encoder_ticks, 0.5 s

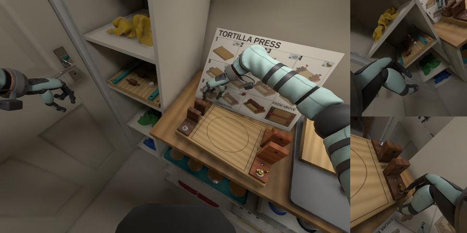R joints 70 46 -51 69 127 -84 -31, 585 -150 63, -1 0 -100, 12 99 0, 28, tips 13 12 104, 14 68 106, 5 37 63. L joints 76 111 -68 128 106 -51 34, 431 338 177, 0 0 -100, -93 36 0, 12, tips 12 -22 104, 13 -57 106, 6 -36 62. Torso joints 230. Base. Camera 147 3 496, 60 1 -80, 1 -100 0
2846,2574,1469,2833,3493,1093,1696,28,13,12,104,14,68,106,5,37,63,2913,3313,1273,3503,3254,1468,2433,12,12,-22,104,13,-57,106,6,-36,62,230,0,0,2048

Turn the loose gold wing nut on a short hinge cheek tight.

2813,2641,1469,2909,3536,1080,1662,27,13,12,104,12,66,105,5,37,63,2913,3318,1273,3507,3255,1470,2433,12,12,-21,104,13,-58,106,6,-37,62,230,0,0,2048
